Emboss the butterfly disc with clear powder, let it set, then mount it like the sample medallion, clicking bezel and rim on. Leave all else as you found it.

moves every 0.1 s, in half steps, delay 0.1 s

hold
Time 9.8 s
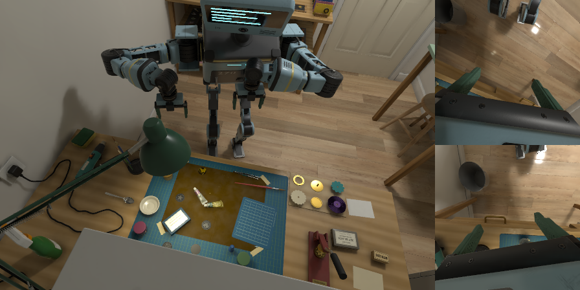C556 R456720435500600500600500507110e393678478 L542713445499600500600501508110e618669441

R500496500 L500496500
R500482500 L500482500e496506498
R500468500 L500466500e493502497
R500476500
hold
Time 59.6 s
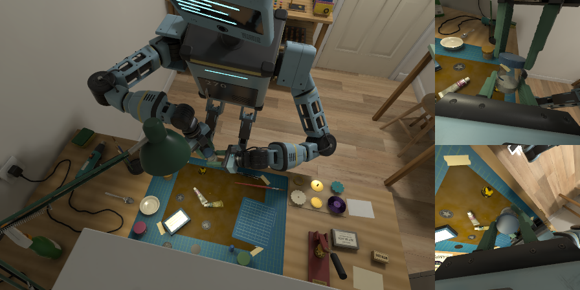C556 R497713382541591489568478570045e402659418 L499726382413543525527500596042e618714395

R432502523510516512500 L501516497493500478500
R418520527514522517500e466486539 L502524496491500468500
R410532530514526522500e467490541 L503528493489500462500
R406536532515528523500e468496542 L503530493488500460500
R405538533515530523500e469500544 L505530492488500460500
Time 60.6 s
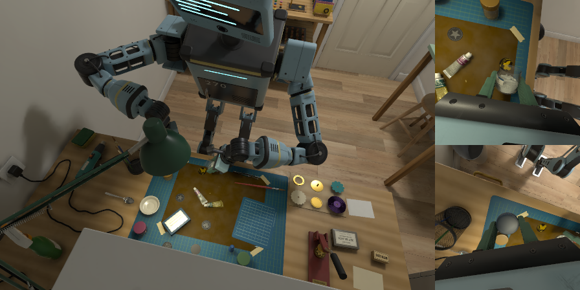C556 R451729398503600499596497528045e386658439 L500739379458590512527500596042e597706378

R483566506 L504518495491500472500
R496564501 L503510498495500482500
R503550501
R503534501
R500514500498500501500
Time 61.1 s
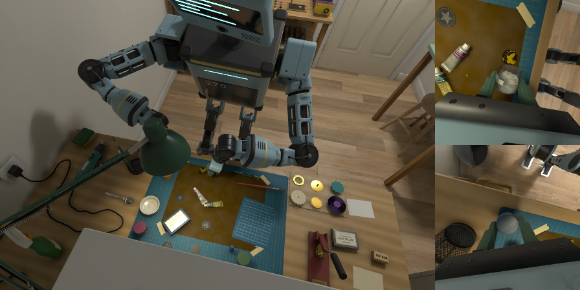C556 R448745399500600500597500525045e387666439 L501743378475597507527500596042e591704376

R500504500
hold
hold
hold
hold
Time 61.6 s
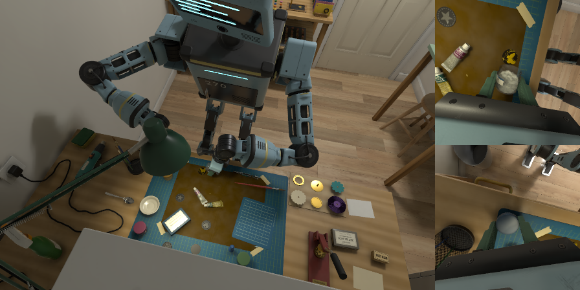C556 R448746399500600500597500525045e387666439 L501742378475597507527500596042e591704376

hold
hold
R500502500 L499502498498500497500
R500506500 L497506499497500492500
R500512500 L494510502497500488500
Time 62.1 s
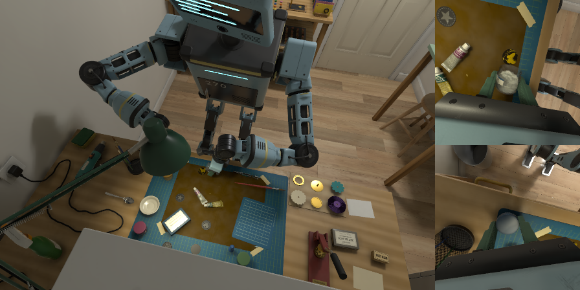C556 R448747399500600500597500525045e387666439 L501743378477597506527500596042e589704375

R500516500 L491512501495500484500
R500514500 L491514501495500482500
R500510500500500500513 L491514501494500480500
L493508500494500480500
L496504501495500482500
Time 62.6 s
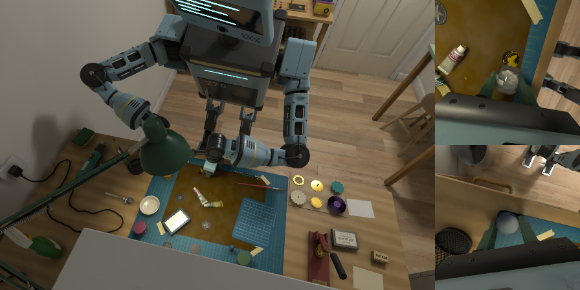C556 R448750399500600500597500525056e387668438 L499746378493600502527500596042e578703374

L497500502495500482500e465478490
L498498501495500482500e466468484
R500494500 L500498500494500483500e467468486
R500486500 L498500501495500484500
R500464500 L498498501497500488500e476478492
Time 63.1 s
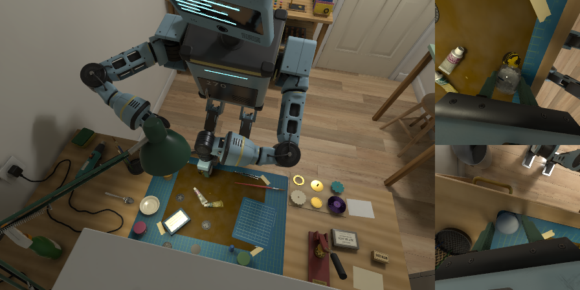C556 R448749399500600500597500525058e387667439 L498746378510599497527501596042e569696371

R500446500 L500498500500500493500
R500438500e493462504 L500498500501500497500
R500438500e493466507 L500500500
R500450500e496476505
R500468500
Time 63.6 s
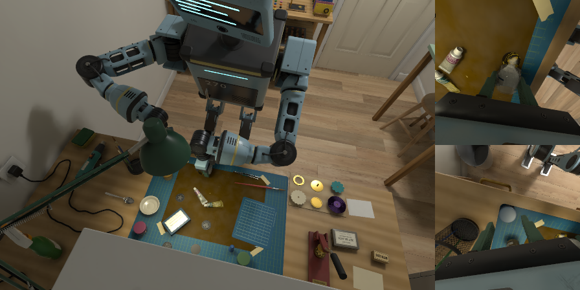C556 R448734399500600499597500525058e385659440 L498746378515599496527500596042e567694370

R498486501
R499496498
hold
R500500500
hold
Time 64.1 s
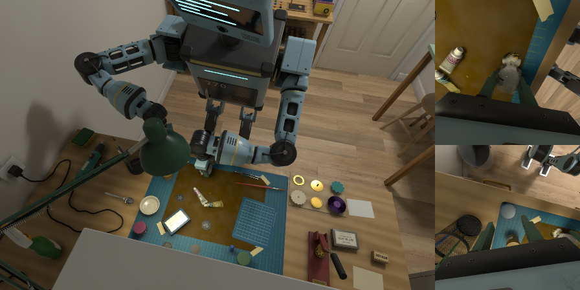C556 R448731399500600500597500525058e385658441 L498746378515599496527500596042e567694370

hold
hold
hold
hold
hold
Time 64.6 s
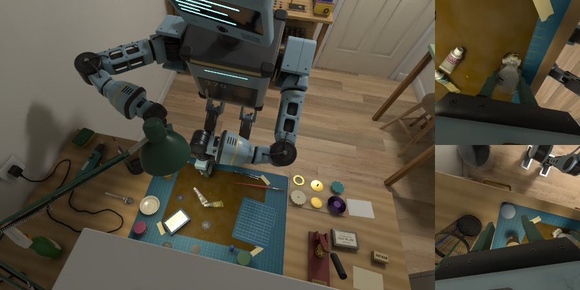C556 R448731399500600500597500525058e385658441 L498746378515599496527500596042e567694370

hold
L499500506499500498500e494486494
L495500508498500497500e488480493
L496498501e488480493
L497498492501500497500e491482494
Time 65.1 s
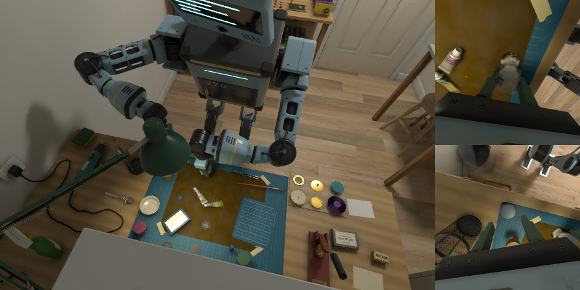C556 R448731399500600500597500525058e385658441 L497746379516599495527500596042e565691369

L499498496e494482494
L501500502e497486495
hold
L501500502
hold
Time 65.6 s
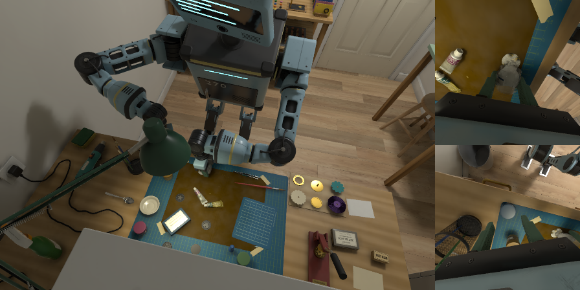C556 R448731399500600500597500525058e385658441 L497746379517598495527500596042e564688368

hold
hold
hold
hold
hold
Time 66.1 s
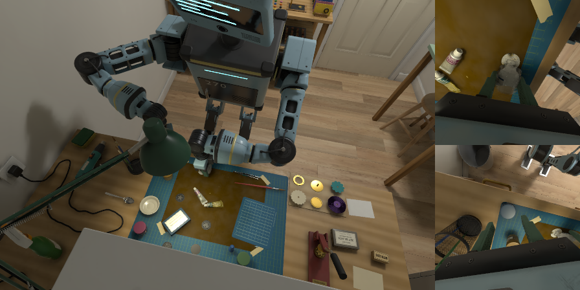C556 R448731399500600500597500525058e385658441 L498746379517598495527500596042e564688368

hold
hold
L498500501499500498500
L498498501498500497500
L497498495498500497500
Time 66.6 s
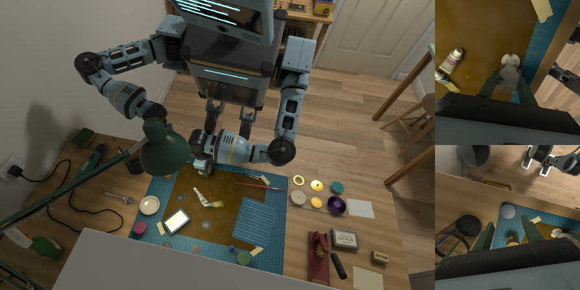C556 R448731399500600500597500525058e385658441 L497746379518598495527500596042e563688368

L496498491498500497500
L498500497
L501500502
L502500503
hold
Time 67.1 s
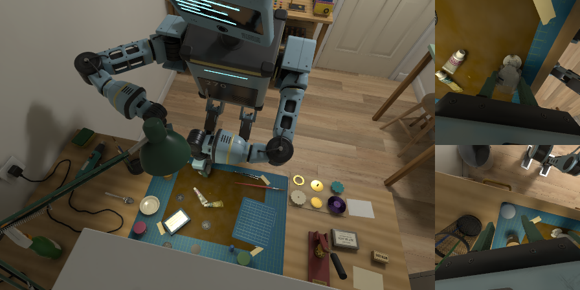C556 R448731399500600500597500525058e385658441 L497746378520598494527501596042e562688368

hold
hold
hold
hold
hold
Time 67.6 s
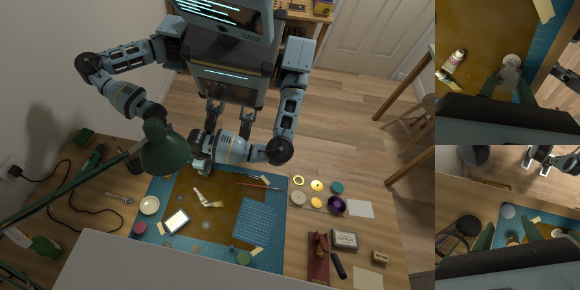C556 R448731399500600500597500525058e385658441 L497746378520598494527501596042e562688368

hold
hold
hold
R507498496500512500492 L500500500503500508500
R516496492500528500500 L503502501506500517500
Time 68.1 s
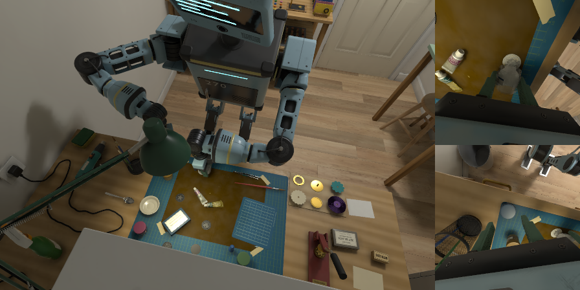C556 R448731399500600500597500524058e386658440 L497746378519598494527501596042e564688368

R531494485500552500500 L509502499510500529500
R543492479500576500500 L513498498513500542500
R550490477499590503500e531504449 L526484495515500552500
R553490475498596501500e535502448 L539472491517500558500
R555490474498598501500e537504450 L552462488519500562500
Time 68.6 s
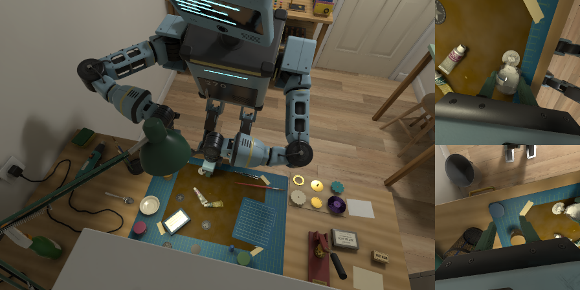C556 R458729394500600500592500461050e393660428 L501744378482598505527500596042e593692369

R552490473500598500500e539504450 L560456485520500563500
R552490473500598500500 L567454482519500566500
R553488475498598501500 L573456481519500566500
R551490476498590501500 L572462479518500560500
R547494477497584499500 L571470477516500554500e586502587
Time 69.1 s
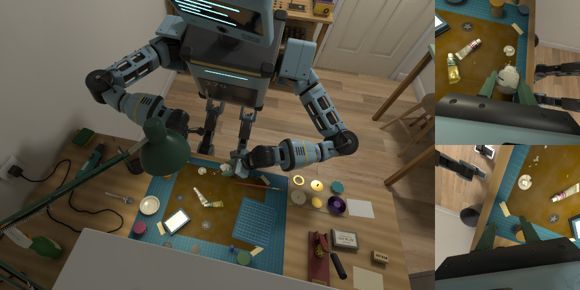C556 R473726387500600500524500403050e404661416 L520732373430569520527500596042e634690388

R546504479500570500500 L559476481512500545500e555520577
R549516480500554500500 L543482486509500532500e531518551
R548532483500534500500 L523490492506500520500
R543542486
R534540490
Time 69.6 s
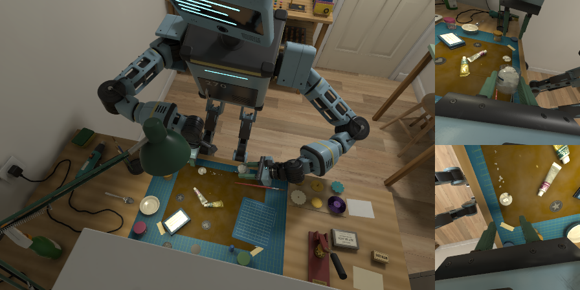C556 R486730381500600501473501404050e416667407 L532727369413542524527500596042e643693400

R523528495 L500502500
R512514497497500499500
hold
hold
hold
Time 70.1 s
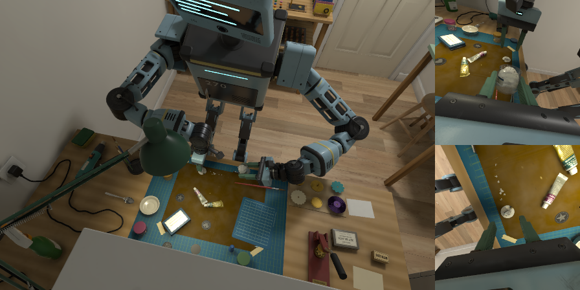C556 R491735380500600500473500404050e419669406 L532727369413542524527500596042e643693400

R500500500
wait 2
R500508500
R502518499
R502534499
R502544499
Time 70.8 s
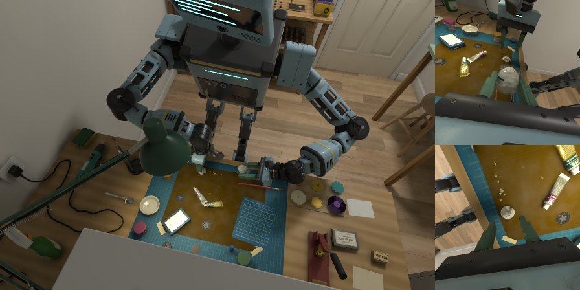C556 R491738380500600500473500404050e420671406 L532727369413542524527500596042e643693400

R502546499e507518500
R502540499
R502532499
R503522501
R500514500
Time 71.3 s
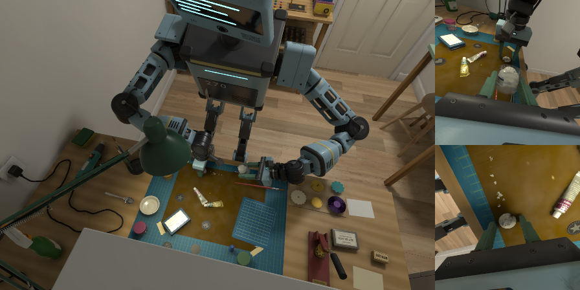C556 R491749380500600500473500404050e422676406 L532727369413542524527500596042e643693400

R500508500
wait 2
L500500500
hold
R498504501
R498504501502500499497
R498504501502500499496
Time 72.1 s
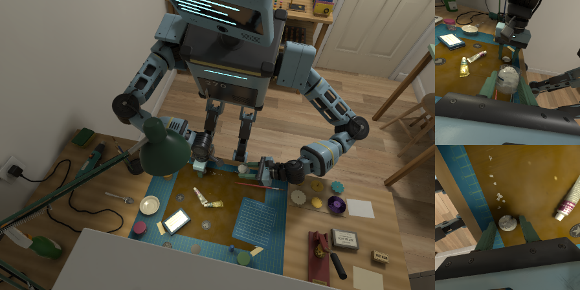C556 R492750380500600500473500404048e421676406 L532727369413542524527500596042e643693400

hold
R498504501501500502497
hold
R500504500501500502497
hold
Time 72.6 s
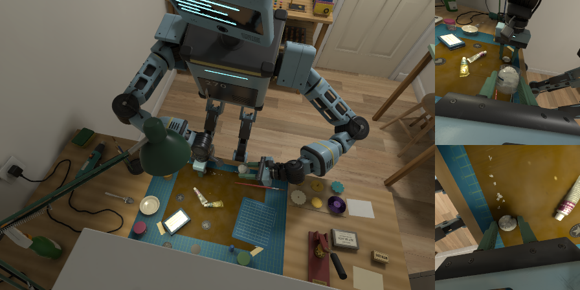C556 R491750379500600500473500404040e422676406 L532727369413542524527500596042e643693400

R498504501502500499497
hold
R498504501500500500497
hold
hold
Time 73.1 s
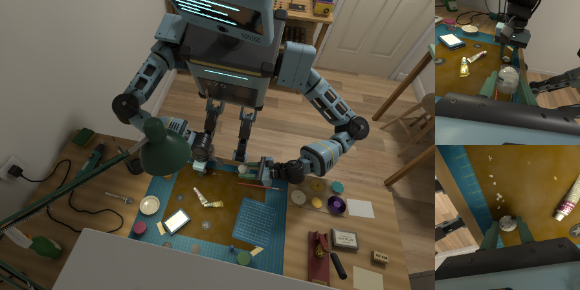C556 R491750379500600499473500404037e421676406 L532727369413542524527500596042e643693400

R498504501501500502496
R498504501501500502508
hold
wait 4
R500500500
R500492500
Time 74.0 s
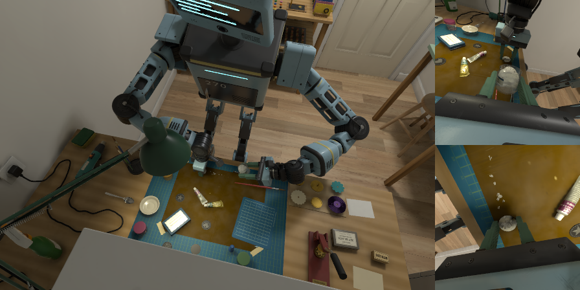C556 R491750380500600500473500404037e422676406 L532727369413542524527500596042e643693400

R500476500
R498458501
R497440499 L498500501
R499426498 L494500502
R502422499 L480500506502500503500
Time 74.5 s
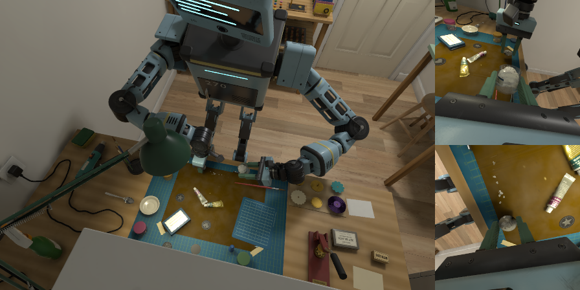C556 R491736379500600500473500404037e420670406 L531727369413542524527500596042e642693400

R506424498 L463502510502500506500
R517434494 L448504515501500509500
R532446491 L437502517502498511500
R546460487e541474478 L434502519505498511500
R554470484e547478477 L434502519505500511500
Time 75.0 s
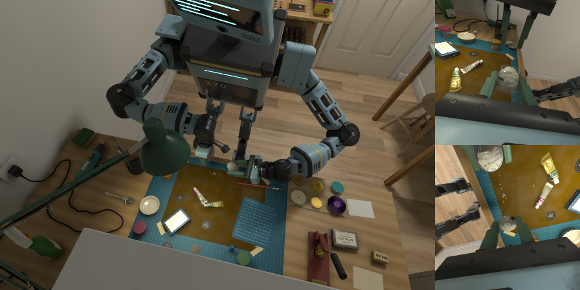C556 R498720378500600500473500404037e425661402 L516728374409534525527500596042e634702397

R557474484499500498500 L435504518502500511500
R552478485498500494500 L439502516502500511500
R536484489495500484500 L453500512503500508500
R520496494492500477500 L471502510501500504500
R509502499491500468500 L486500504
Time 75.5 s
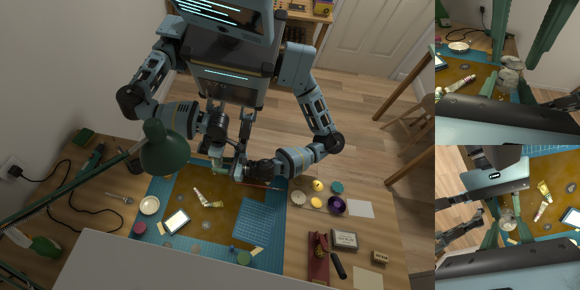C556 R510715374510599497473499404037e430660399 L502728377407526526527500596042e624710395

R503504501491500465500
R500504500490500463500 L500500500
R498504501491500465500
R498502501490500466500
R498500501490500466500
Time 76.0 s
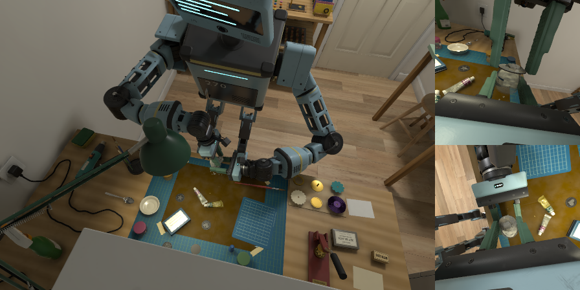C556 R510716374542590488473499404037e415671409 L502728378407526526527500596042e623711395

R499498503493500467500
R498498501493500467500
R498498501491500468500
R497498502491500468500e467530545
R497496502492500469500
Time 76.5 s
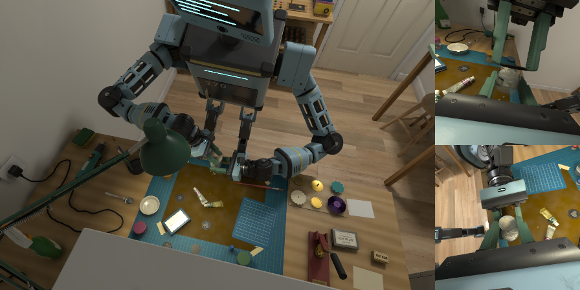C556 R509715374567571481473499404037e404681421 L502728378407526526527500596042e623710395

R497496502493500471500
R498498501495500477500 L500500500
R500498500496500486500
R500500500498500494500
R500500500
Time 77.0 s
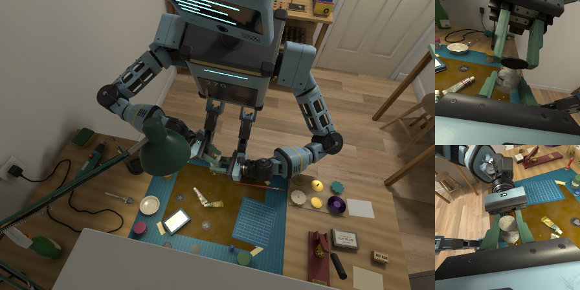C556 R508714375579557478473500404037e400686428 L502728378407526526527500596042e623710396

hold
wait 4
R501500502
hold
hold
hold
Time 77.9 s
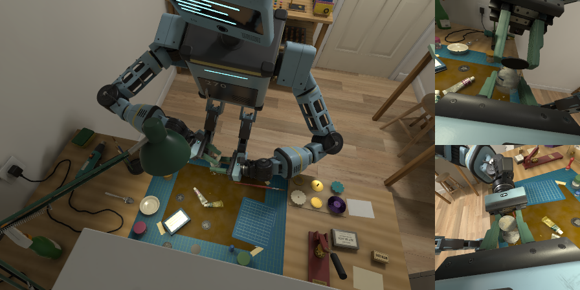C556 R508714375579557478473500404037e400686428 L502728378407526526527500596042e623710395

R497496502
R492492503 L504500499
R480492499503500508500 L518502495
R468496495505500518500 L537504490
R452508486509500535500 L560506482499500496500
R438522478513500549500 L580502476498500489500
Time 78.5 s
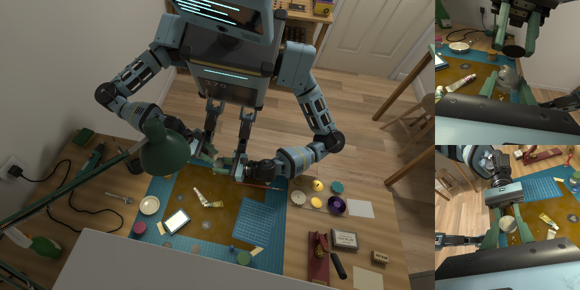C556 R503713374573565479473500404037e398680427 L508729376407526526527500596042e629708398

R430530474517500558500 L593496475496500483500
R427532472518500565500 L593490475494500480500e561434506
R424530471517500566500e540440445 L572490479495500484500e545444504
R425530473515500564500 L546494487498500489500
R437536477514500555500 L522498493498500494500
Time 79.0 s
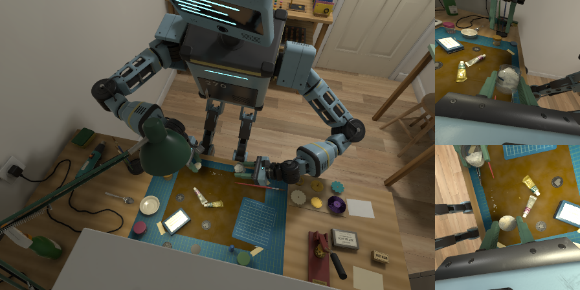C556 R483721367526596492473500404037e407666414 L530727370412541524526500596042e642694400

R453548483513500542500
R472564490506500524500 L500500500
R489576498
R498578501
R500572500
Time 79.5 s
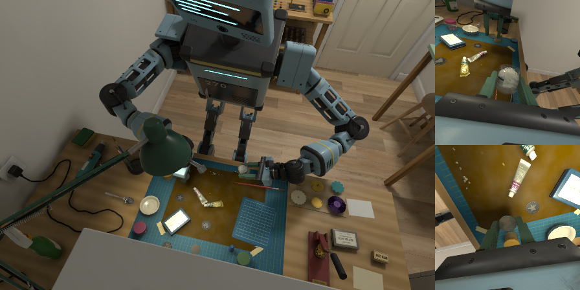C556 R474737364500600500473500404037e414671410 L532727369413542524526500596042e643693400

R503558501
R503540501
R500522500
R500510500
R500504500
